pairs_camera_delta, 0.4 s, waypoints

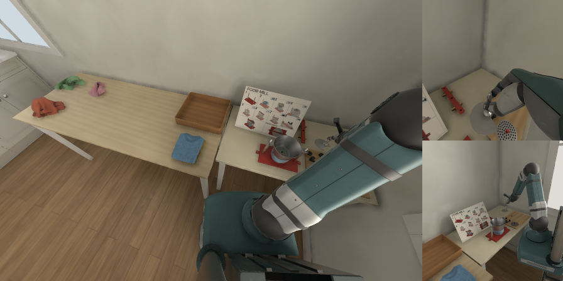R 617 -11 714, 0 2 100, 100 -2 0, 1, tips 15 34 124, 16 55 126, 6 45 63. Base. Head 2 56. Camera 863, 0 -55 -83

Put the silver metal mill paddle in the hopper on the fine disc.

position x=-104 y=-20 z=+5 rotation rx=+0.0 ry=-5.2 rz=-6.8 grip=-1 thumb thumb_x=+2 thumb_y=+14 thumb_z=-5 index index_x=+2 index_y=-14 index_z=-6 middle middle_x=+0 middle_y=+0 middle_z=+0 | base forward=+1 left=+0 turn_left=+0.0 | head pan=-0.1 tilt=+0.0
